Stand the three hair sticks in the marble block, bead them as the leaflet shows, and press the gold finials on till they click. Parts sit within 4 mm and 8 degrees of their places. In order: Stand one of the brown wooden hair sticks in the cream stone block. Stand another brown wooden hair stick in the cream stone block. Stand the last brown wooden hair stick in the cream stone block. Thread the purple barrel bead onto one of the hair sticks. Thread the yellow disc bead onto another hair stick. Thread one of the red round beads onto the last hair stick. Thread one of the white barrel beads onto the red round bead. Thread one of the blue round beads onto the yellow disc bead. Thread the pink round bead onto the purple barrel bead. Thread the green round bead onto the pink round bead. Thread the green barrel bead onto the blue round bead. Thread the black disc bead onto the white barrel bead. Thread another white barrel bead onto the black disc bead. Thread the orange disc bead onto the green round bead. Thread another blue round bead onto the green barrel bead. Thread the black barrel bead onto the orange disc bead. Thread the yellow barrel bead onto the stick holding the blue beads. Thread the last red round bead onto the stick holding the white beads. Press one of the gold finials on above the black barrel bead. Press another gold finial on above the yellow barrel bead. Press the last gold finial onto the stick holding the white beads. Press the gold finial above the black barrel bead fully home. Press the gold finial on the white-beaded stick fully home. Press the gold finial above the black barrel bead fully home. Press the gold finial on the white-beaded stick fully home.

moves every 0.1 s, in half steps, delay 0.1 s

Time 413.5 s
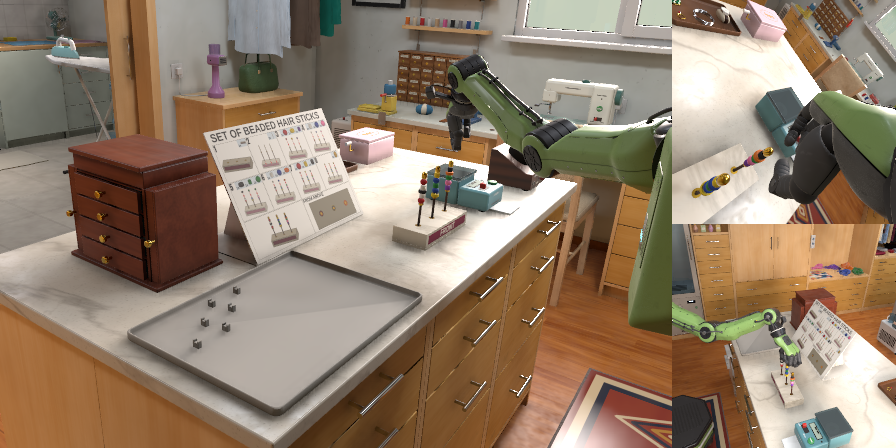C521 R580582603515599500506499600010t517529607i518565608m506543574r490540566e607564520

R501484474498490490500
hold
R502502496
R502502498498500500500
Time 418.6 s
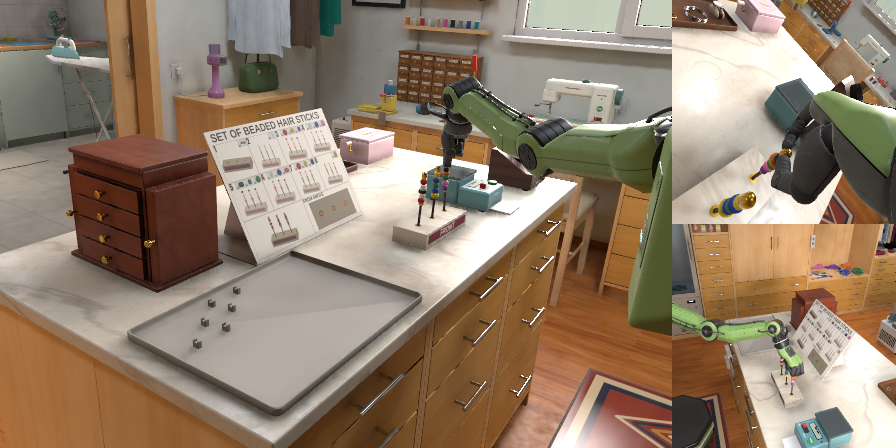C521 R576597610500600500517500599002t518534606i519557607m506544565r489542557e603562519

hold
hold
hold
R498502498
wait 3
Rt500502499i500498499
Rt500500499i500499500
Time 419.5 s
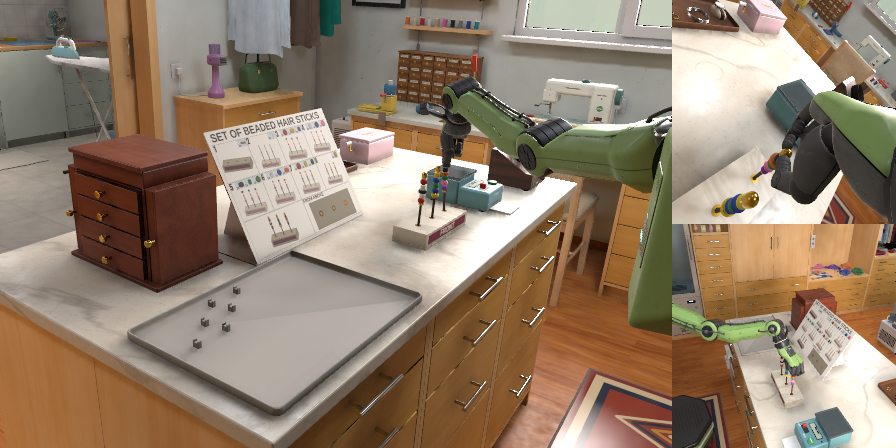C521 R576597610500600500517500599002t518534606i519557607m506544565r489542557e603562519

Rt500498500i500501500
Rt500496501i500503500
Rt500496500i500504500
Rt500497500i500504500
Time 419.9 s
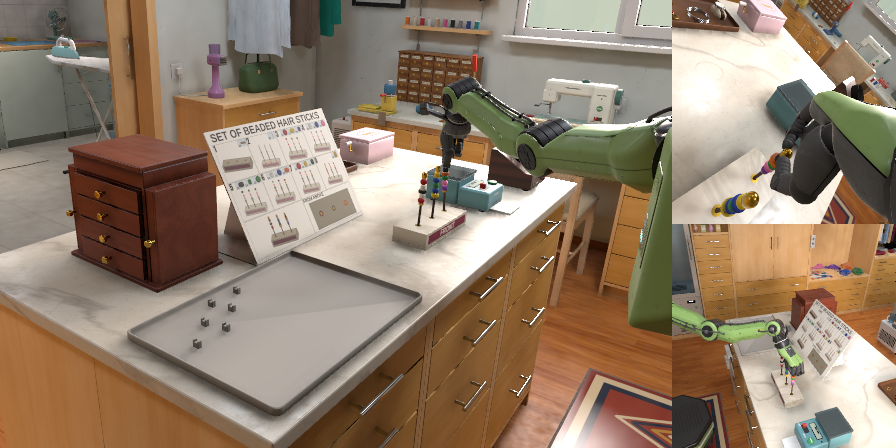C521 R576597610500600500517500599006t517531607i519559608m506544565r489542557e603562519

Ri499504500m500499503r500499503
Rm500500506r500499505
Ri499502500m500500506r501499506
R504502500m500500505r501499505
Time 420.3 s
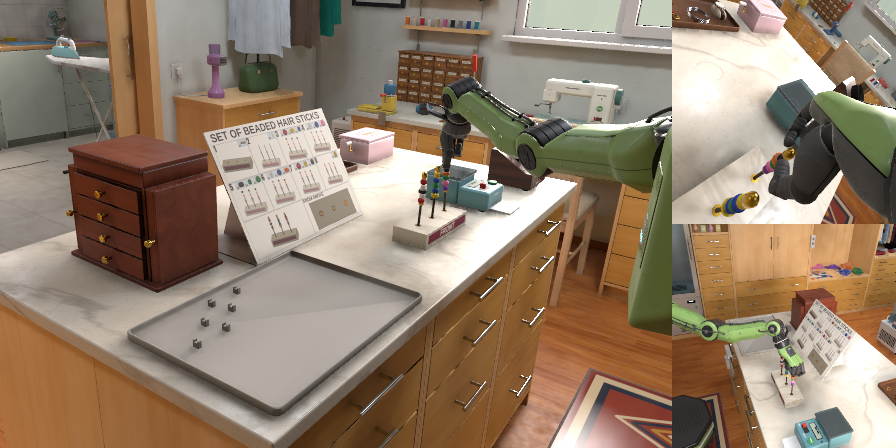C521 R576597610500600500517500599010t517529606i518564608m506544569r489541561e603562519

R504502500500502500500m500500504
Rm500500502r500500502
Rm500500502
Rm500500501
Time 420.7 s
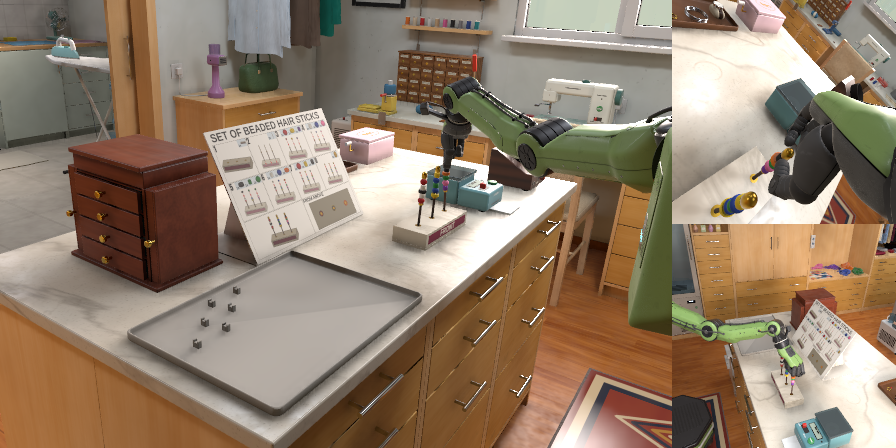C521 R576597610500600500517500598010t517529606i518565608m506544574r490541566e603562519

hold
R502502500
R504502500
R506502500
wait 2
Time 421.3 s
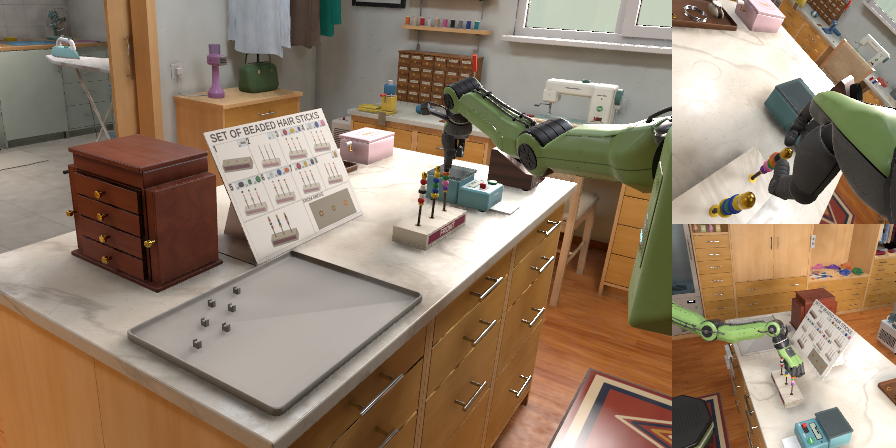C521 R577597610500600499518501598010t517529606i518565608m506544574r490541566e604562520

hold
Rt500505500i501495500
hold
Ri500495500
Rt500502500i500495500
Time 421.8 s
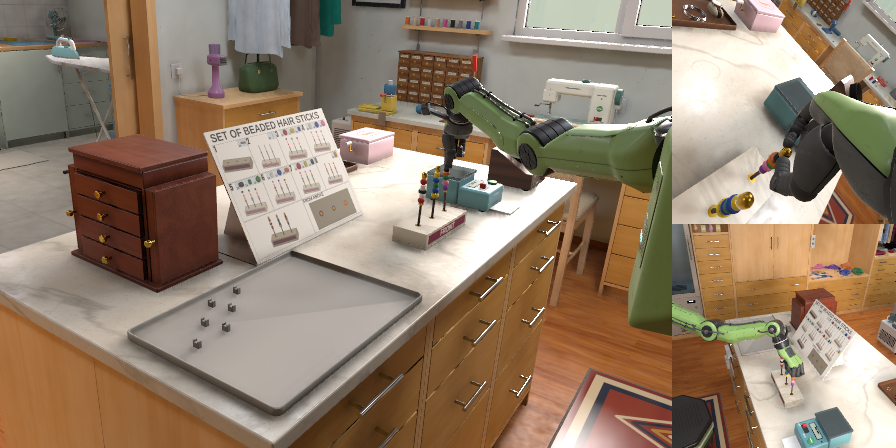C521 R577597610500600499518501598004t518533607i518560608m506544574r490541566e604562520

Ri500495500
Rt500498499i500499499
Rt500500498i500498498m500500499r500500499
Rt501502498i501498498m500500497r500500497
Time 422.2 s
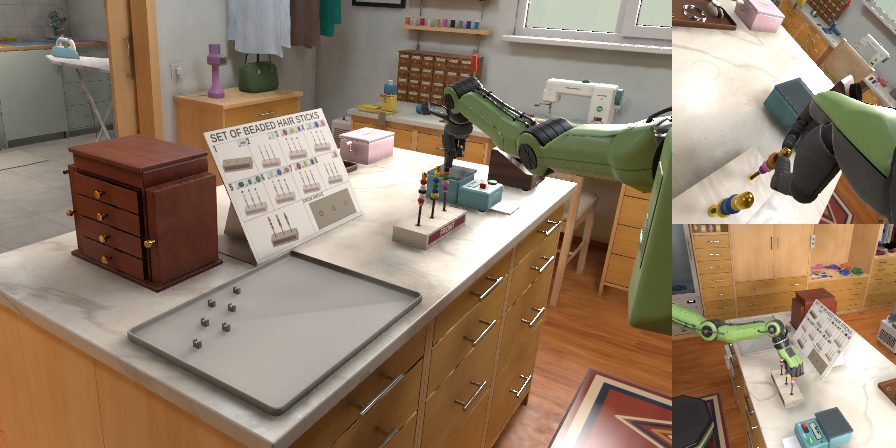C521 R577597610500600499518501598004t517532606i518558608m506544574r490541565e604562520

R502502498502502500500t501504499i501497499
R504502498m500500497r500500497
R506502500500502500500t500503499i500496499m500500497r500500497
R508502500500502500500m500500497
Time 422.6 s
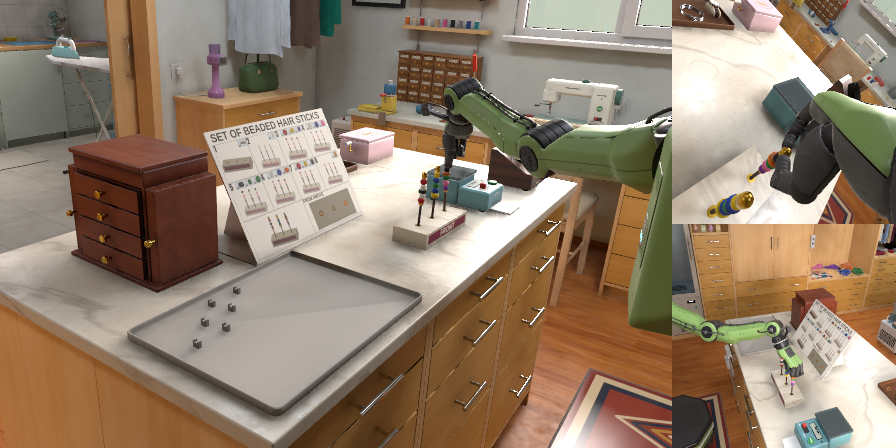C521 R578597610500600500519500598002t518534606i519557608m506544570r490541561e604562520

R506502500500502500500t500503499m500500497r500500497
Rm500500497
hold
Rm500501497r500501499
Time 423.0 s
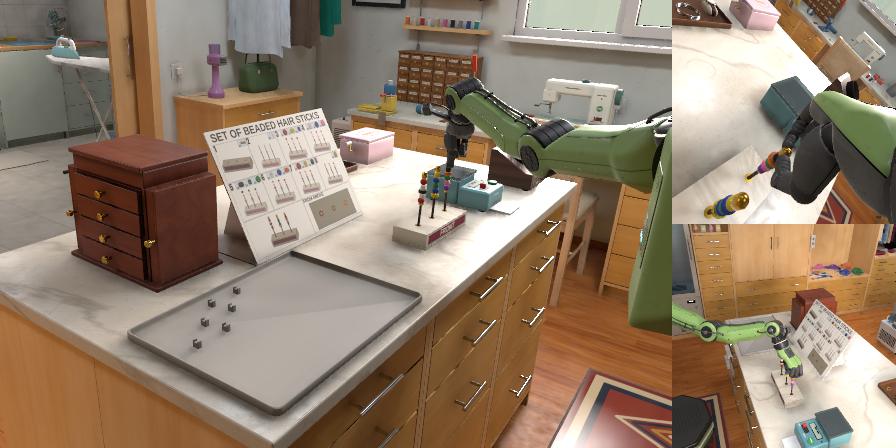C521 R578597610500600500520500598001t518534606i518557608m506544566r490541559e604562520

hold
R502502500
R506502502500502500500
R506502502
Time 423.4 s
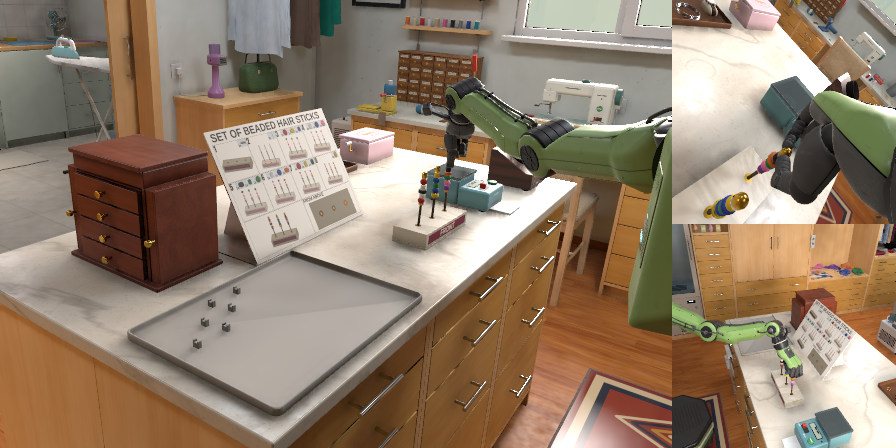C521 R579597611500600500520500598002t518534606i518557608m507545564r490542558e605562520

R504504500
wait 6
R500504500
hold
hold
hold
R502504500
hold
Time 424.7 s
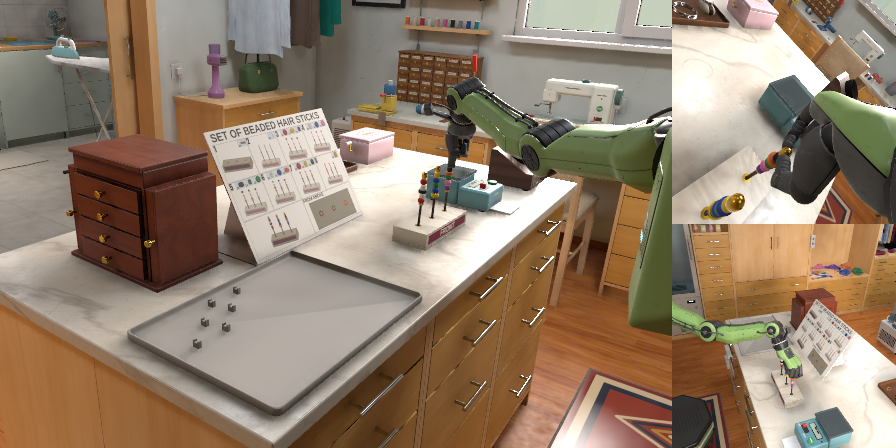C521 R580597611500600500521500598002t518534606i518557608m507545564r490542558e605562520

hold
hold
Rt500501500i501498499
Rt500500501i500499500
Rt500498500i500502500
Rt500498500
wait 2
Ri500501500m500500501
